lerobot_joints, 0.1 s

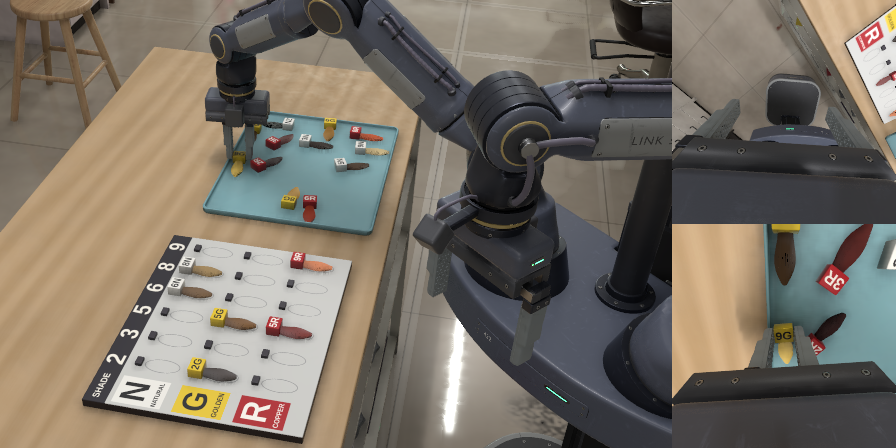R joints 42 36 -43 75 22 59 46, 236 -686 866, 0 1 -100, -76 65 0, 25. L joints -32 19 -5 78 -16 92 28, 432 108 1153, 0 0 -100, 0 -100 0, 110. Torso joints 493. Camera 952 540 1748, -49 -63 -59, -80 59 3
{"right_j1.pos": 42.4, "right_j2.pos": 36.3, "right_j3.pos": -43.4, "right_j4.pos": 74.6, "right_j5.pos": 22.5, "right_j6.pos": 58.6, "right_j7.pos": 46.4, "right_grip.pos": 23, "left_j1.pos": -32.4, "left_j2.pos": 19.3, "left_j3.pos": -5.5, "left_j4.pos": 77.7, "left_j5.pos": -16.0, "left_j6.pos": 92.4, "left_j7.pos": 27.7, "left_grip.pos": 100, "t1.pos": 492.9}

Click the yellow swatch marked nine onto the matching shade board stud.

{"right_j1.pos": 42.5, "right_j2.pos": 36.4, "right_j3.pos": -43.3, "right_j4.pos": 74.5, "right_j5.pos": 22.5, "right_j6.pos": 58.7, "right_j7.pos": 46.4, "right_grip.pos": 0, "left_j1.pos": -32.4, "left_j2.pos": 19.3, "left_j3.pos": -5.5, "left_j4.pos": 77.7, "left_j5.pos": -16.0, "left_j6.pos": 92.4, "left_j7.pos": 27.7, "left_grip.pos": 100, "t1.pos": 492.9}
